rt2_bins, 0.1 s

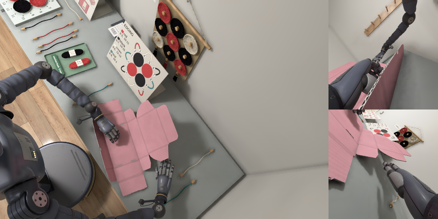R 631 -396 818, 56 16 -82, 39 82 42, 28, tips 55 104 75, 27 144 97, 4 150 106, -17 145 97, -40 123 85. L 455 -56 819, 13 -65 -75, -14 74 -66, 21, tips 17 -35 119, 21 -71 125, 4 -71 125, -12 -72 121, -27 -74 109. Camera 382 -348 2169, 31 21 -93, 85 -49 17

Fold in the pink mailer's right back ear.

0 108 133 120 135 151 120 180 128 128 128 128 128 128 128 128 128 128 128 128 128 128 128 128 128 128 128 128 128 118 128 128 128 128 128 128 128 128 128 128 128 128 128 128 128
